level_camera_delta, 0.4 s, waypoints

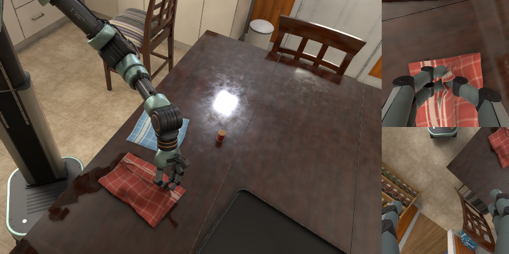R -427 363 234, 0 100 0, 94 0 34, 126, tips 0 -75 146, 12 74 147, -12 74 147. L 18 819 469, 9 93 -36, -73 -18 -65, 0, tips 0 6 142, 12 -6 145, -12 -5 145. Camera 1812, 8 75 66, 99 -11 0

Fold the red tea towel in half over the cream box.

R500500500 L513544498484478508500t500479488i500518490m500518491
